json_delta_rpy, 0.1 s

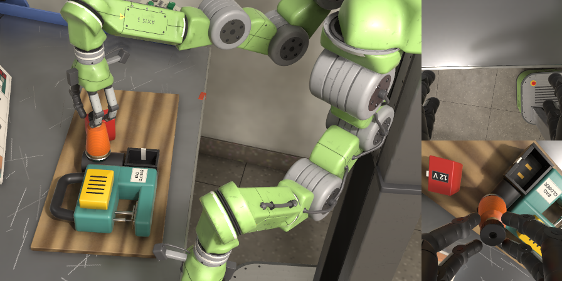R 573 50 179, 0 0 -100, -68 73 0, 23, tips 18 -20 146, 18 19 146, -18 20 146, -18 -20 146. L 340 449 87, 20 0 -98, -8 -100 -1, 126, tips 18 74 147, 18 -74 147, -18 -74 147, -18 74 147. Base. Camera 339 1061 1008, -2 -75 -66, -100 -3 6

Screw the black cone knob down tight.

{"right": {"rotation": {"roll": 0.0, "pitch": 0.0, "yaw": 12.0}, "grip": 0.21, "thumb": {"thumb_x": 0.0, "thumb_y": 1.0, "thumb_z": -0.5}}}
